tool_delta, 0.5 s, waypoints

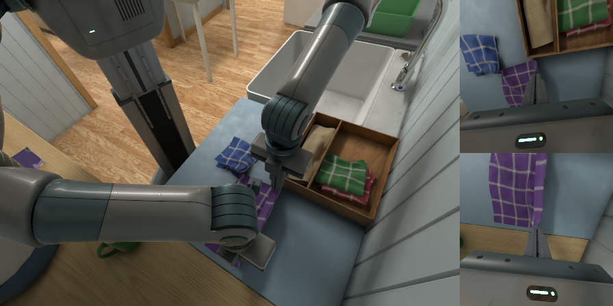R -31 569 121, 0 100 0, 83 0 -55, 2. L 68 571 299, 0 100 0, 83 0 -55, 2. Base. Camera 669, -9 81 59, 99 11 0

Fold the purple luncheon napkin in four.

R500448497500500500503 L499450496500500500503 B500500500
